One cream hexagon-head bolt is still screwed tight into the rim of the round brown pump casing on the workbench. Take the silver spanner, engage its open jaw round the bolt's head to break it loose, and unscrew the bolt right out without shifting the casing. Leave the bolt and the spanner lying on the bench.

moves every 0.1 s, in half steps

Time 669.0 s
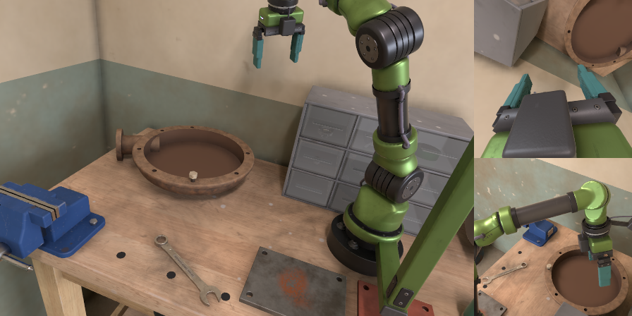C530 R532546457510597524408518466094e562514378

hold
R495502497500496500500
R488508490500488498496
R474516480497474496500
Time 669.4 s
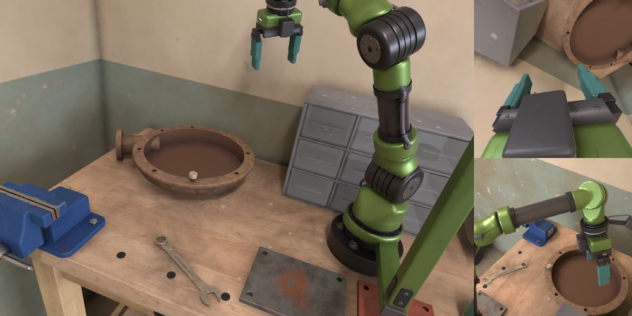C530 R530547455510597524410519460094e562514377

R458526469497458494492
R444532461497446492500
R437536455497440492492
R436538453499436492500
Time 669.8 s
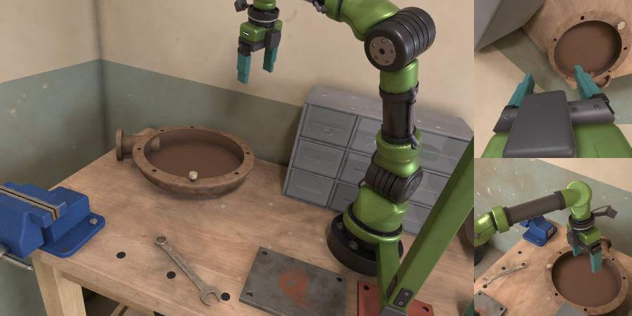C530 R518555446505597525435522427082e564514374

R438538452499436492496
R444538449498436490500
R450538448500436490497e520490500
R458538447501436492500e538480519
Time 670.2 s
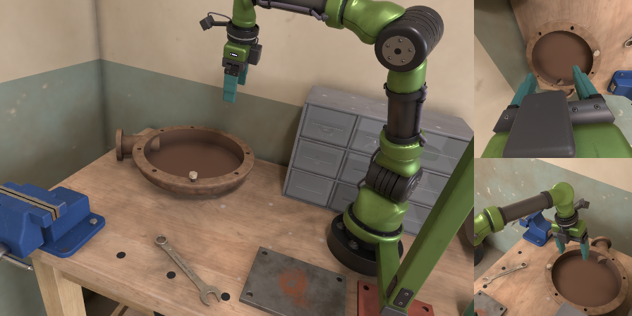C530 R506563435500597526479525406075e567513373

R463538444502438491496e547474536
R468536439504438491500e544478539
R474536438504436491496e535484534
R480538437504436491500e526488530
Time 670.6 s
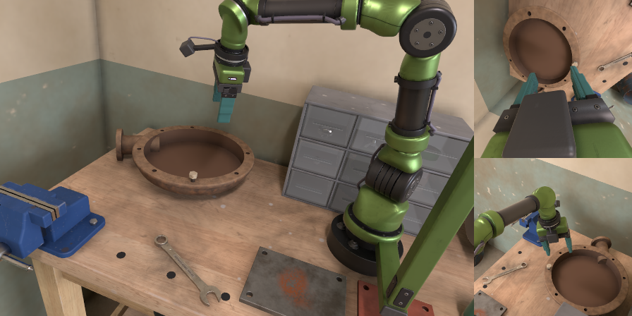C530 R500572422494596527527528408067e576509380

R482538436504438491496e518492523
R486536433506438491500e513494518
R489536431506436489496e509496515
R491538430508436488500e505498505
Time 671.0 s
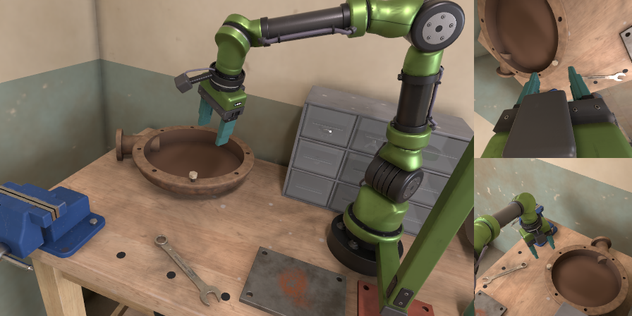C530 R497580408488595528569528433059e579507384

R493538430508438490497
R497538427508438490500
R499538429510438488496
R501538429512438488500
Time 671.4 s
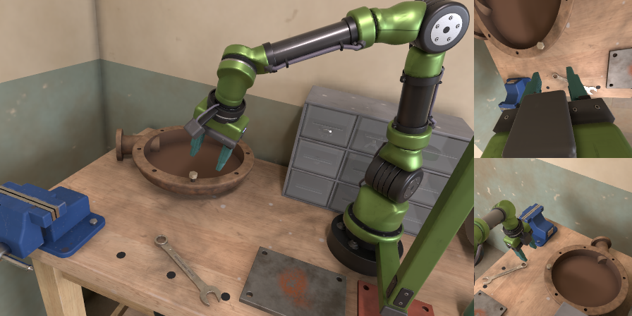C530 R496588392483594529593525474052e579507383

R501538427512438490496e492502491
R501538429514438489500e488504490
R499538431514440487496e483506487
R499540429514440487500e479508484
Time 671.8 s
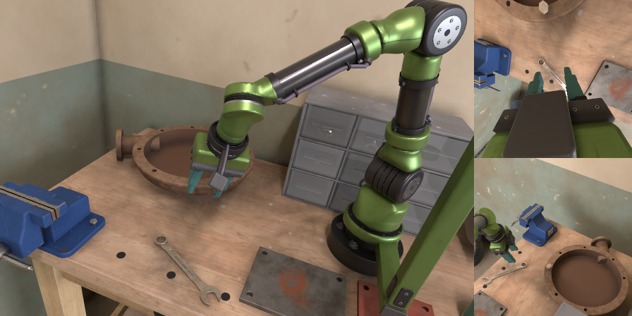C530 R496596376478593529596516522044e577508380

R499544429516440489497
R499552429516438489500
R498564433518440489500e462518472
R495574452515454491500e454524474
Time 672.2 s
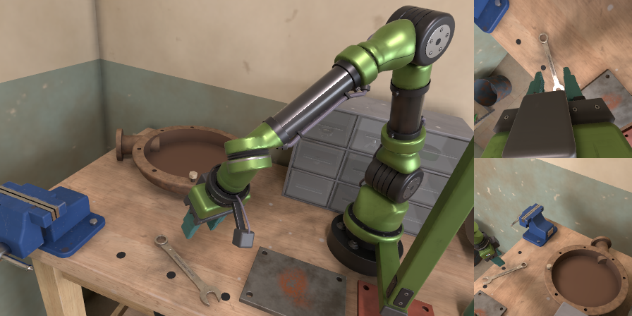C530 R496609362472591531577503563041e570511374

R492580477507474495500
R491570496502490498500
R494548503
R497524505
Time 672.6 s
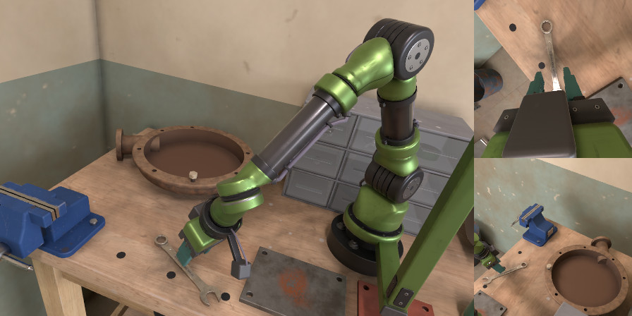C530 R494622360471591530572500569041e562516369

R498508502500500500500
hold
hold
R496504503
R491512508
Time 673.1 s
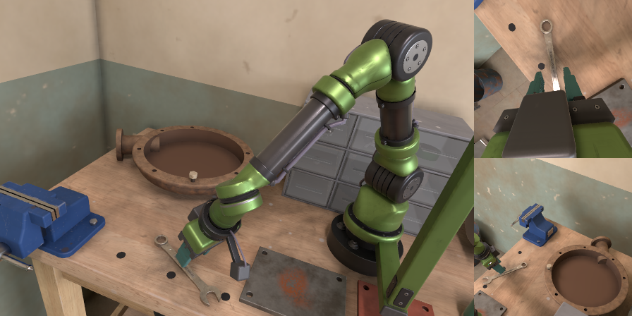C530 R494623361471591530572500569041e561517369

R484522515
R481532518500502500500
R484536515
R490534510
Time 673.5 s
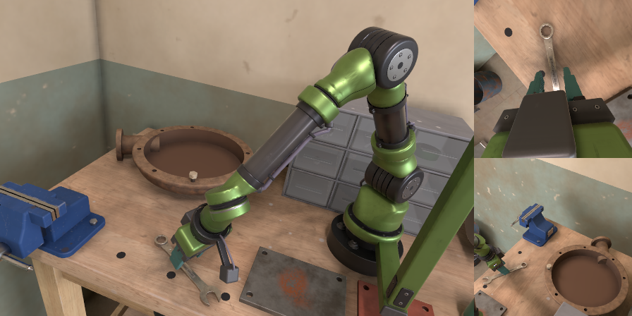C530 R490629364472591530573500568041e556520367

R493530505
R496524503
R500516502
R500508500
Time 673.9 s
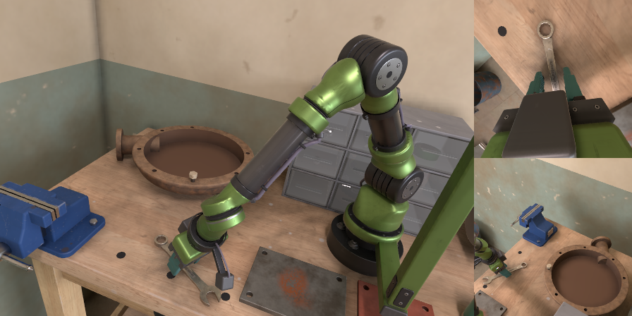C530 R489634365472591530573500568041e553523366

R500504500
hold
hold
R500500500500500500460
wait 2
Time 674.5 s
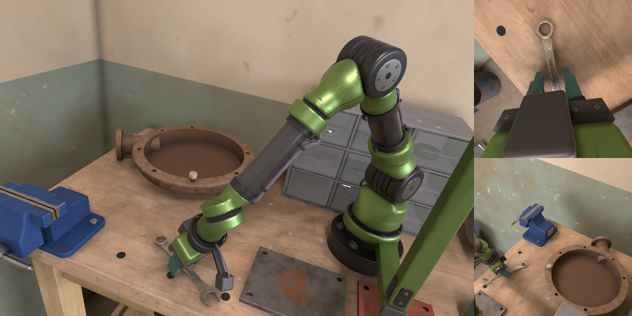C530 R489635365472591530573500568041e553523366

hold
hold
hold
hold
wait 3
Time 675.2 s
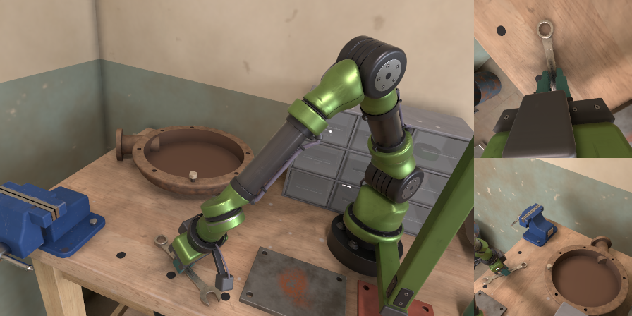C530 R489635365472591530573500568015e553523366

R500488500
R500470500
R500444500
R500420500
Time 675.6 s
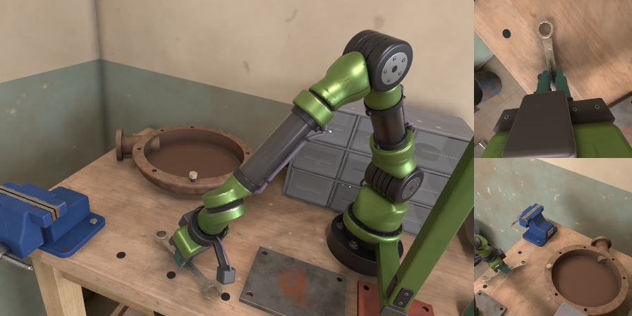C530 R490629365471591530573500569015e556520368

R498402502
R499396506500502500500
R497400527500506500500
R493412550500512500500
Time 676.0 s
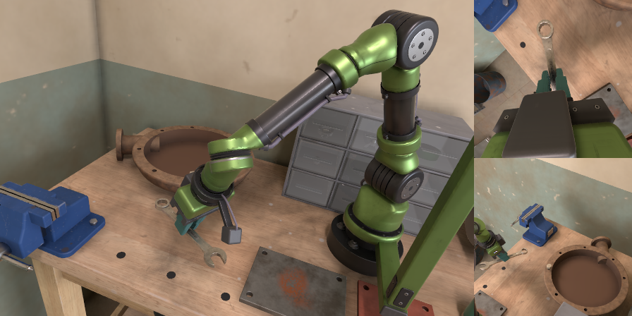C530 R489607367472591531574500567015e566513375

R489434575500518500500
R489456594502522500500
R488476602500526500500
R487490606500526500500
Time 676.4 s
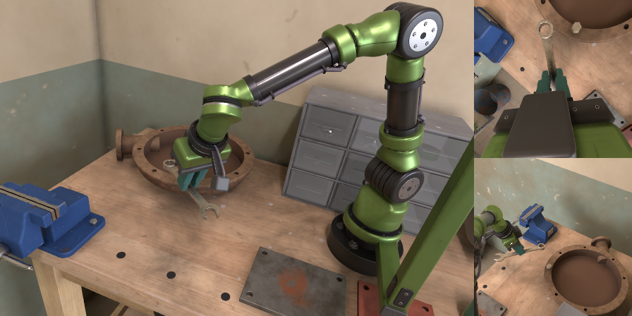C530 R487596386477591534584500555015e569511381

R487494608502526500500
R487494606502526500500
R487494606500526502500
R487494606500524502500
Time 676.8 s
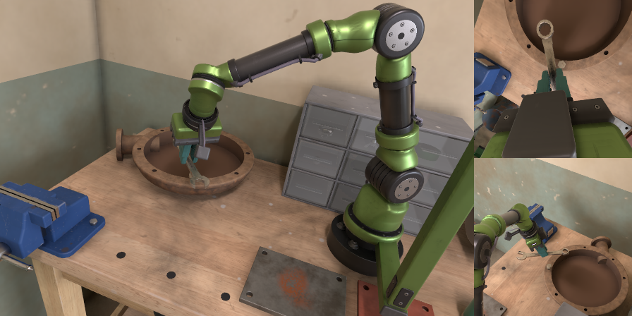C530 R484595410485591538593500537015e564512385

R488494600500522500500
R490494587500522500500
R493496562500516500500
R495498538502508500500
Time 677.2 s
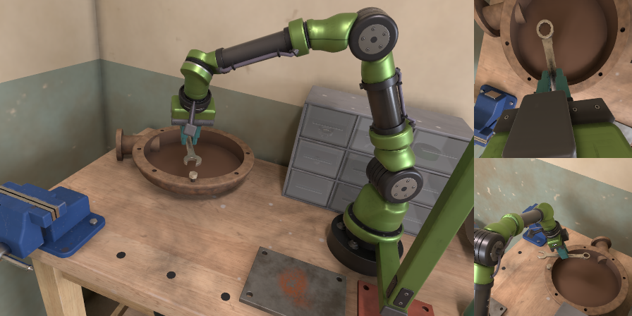C530 R482594428491591540598500522015e558515389

R497498517502504500500
hold
R500498500
hold
R500500500
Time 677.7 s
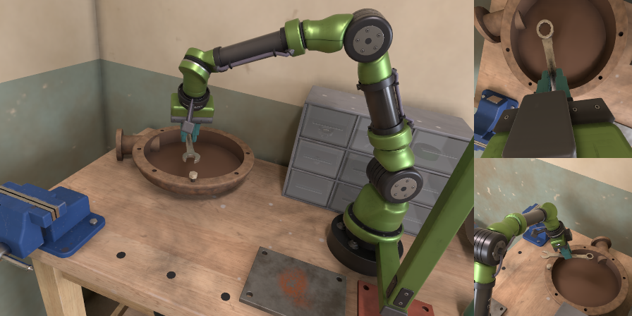C530 R482594431492591541598500520015e557515390

R501504506
R503508514
R507516525500502500500
R508526535
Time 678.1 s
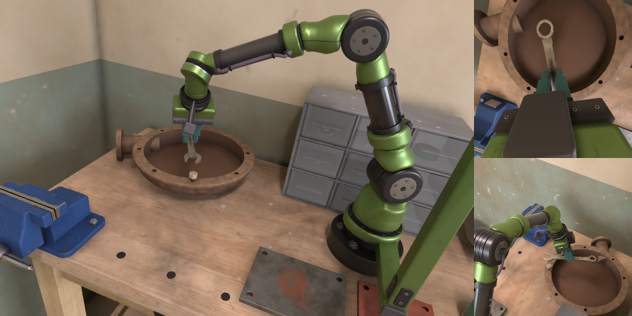C530 R483597435492591541598500520015e557516391

R508534545500502500500
R509536549500504500500
R507538539
R506538523
